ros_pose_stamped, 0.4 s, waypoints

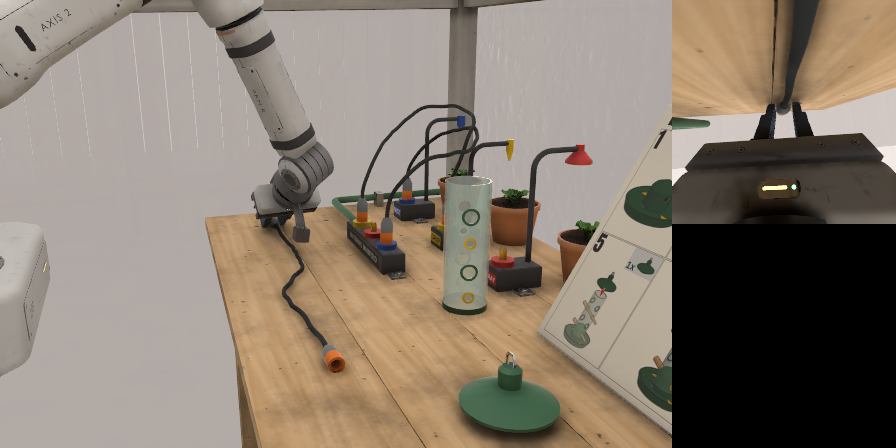R 548 351 17, -8 80 -59, -100 -10 0, 24. Camera 290 -805 344, 30 91 -28, 95 -32 -2
pose: {position: {x: 0.5476, y: 0.3515, z: 0.0166}, orientation: {x: -0.662, y: 0.599, z: 0.334, w: 0.303}}
gripper: {position: 0.0236}

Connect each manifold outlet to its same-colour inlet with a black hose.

pose: {position: {x: 0.5496, y: 0.3503, z: 0.0209}, orientation: {x: -0.664, y: 0.599, z: 0.333, w: 0.299}}
gripper: {position: 0.0002}
